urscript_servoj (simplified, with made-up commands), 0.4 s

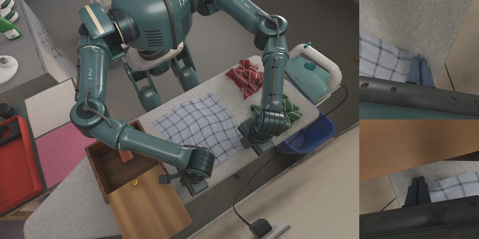R joints 91 27 -100 67 -92 94 -48, 560 -221 134, -8 -22 -97, -100 4 7, 2. L joints 90 4 -98 50 98 -87 -47, 570 35 132, -7 0 -100, 100 -3 -7, 4. Torso joints 355. Base. Camera 660 -255 813, -40 19 -90, 52 85 -6
right: servoj([1.5969, 0.4693, -1.7373, 1.1738, -1.6080, 1.6398, -0.8371])
right: rq_move(249)
left: servoj([1.5732, 0.0725, -1.7072, 0.8640, 1.7092, -1.5223, -0.8155])
left: rq_move(245)
set_torso([0.355])
set_base([0.000, 0.000, 0.0000])

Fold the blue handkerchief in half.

right: servoj([1.6221, 0.5001, -1.7308, 1.2416, -1.5935, 1.6710, -0.8064])
right: rq_move(243)
left: servoj([1.6013, 0.1090, -1.6934, 0.9537, 1.7144, -1.5509, -0.7635])
left: rq_move(240)
set_base([0.000, 0.000, -0.0001])
